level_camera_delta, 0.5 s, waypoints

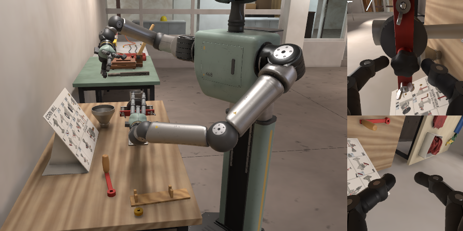R -297 304 1336, 12 56 -82, 45 -76 -46, 24, tips 0 -22 145, 23 100 131, 0 20 146, -23 101 131. L -162 497 1289, -13 4 99, -8 100 -5, 41, tips 0 30 145, 23 -102 129, 0 -29 147, -23 -99 132. Base. Camera 696, 0 36 93, 100 -1 0

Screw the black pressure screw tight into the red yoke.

R500500500500500500501t500499500i500503497m500501500r500502498 L500502500519500369497t500497500i500500500m500502500r500496496 B500500500
